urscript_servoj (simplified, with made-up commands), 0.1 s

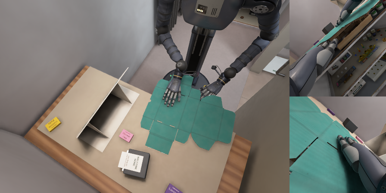R joints -5 10 -46 95 -50 -48 68, 439 -25 783, 39 2 -92, 92 3 39, 29, tips 56 103 74, 27 143 97, 4 153 102, -18 145 98, -40 123 85. L joints -30 28 -22 101 46 2 -34, 331 160 753, 42 -20 -88, -79 39 -47, 30, tips 55 -104 74, 27 -144 97, 4 -153 102, -17 -144 97, -39 -122 87. Torso joints 799. Base. Camera 946 64 1782, -40 -24 -89, -41 91 -7
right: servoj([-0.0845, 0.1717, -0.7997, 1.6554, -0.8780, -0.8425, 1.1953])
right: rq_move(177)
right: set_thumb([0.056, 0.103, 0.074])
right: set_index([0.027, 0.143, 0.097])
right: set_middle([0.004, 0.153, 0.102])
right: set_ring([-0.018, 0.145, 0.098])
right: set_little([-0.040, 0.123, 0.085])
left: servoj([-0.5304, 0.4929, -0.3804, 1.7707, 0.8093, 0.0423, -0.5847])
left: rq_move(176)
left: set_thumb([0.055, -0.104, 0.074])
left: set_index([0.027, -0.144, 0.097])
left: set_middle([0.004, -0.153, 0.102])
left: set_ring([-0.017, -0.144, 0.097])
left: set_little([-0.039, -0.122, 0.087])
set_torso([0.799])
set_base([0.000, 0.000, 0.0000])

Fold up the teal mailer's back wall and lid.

right: servoj([-0.0696, 0.1719, -0.7980, 1.6355, -0.7720, -0.8660, 1.1331])
right: rq_move(217)
right: set_index([0.026, 0.132, 0.107])
right: set_middle([0.005, 0.137, 0.116])
right: set_ring([-0.016, 0.137, 0.106])
right: set_little([-0.040, 0.122, 0.085])
left: servoj([-0.4998, 0.4556, -0.3308, 1.7888, 0.8022, -0.0417, -0.5858])
left: set_ring([-0.017, -0.145, 0.097])
left: set_little([-0.041, -0.123, 0.085])
set_base([0.000, 0.000, -0.0002])
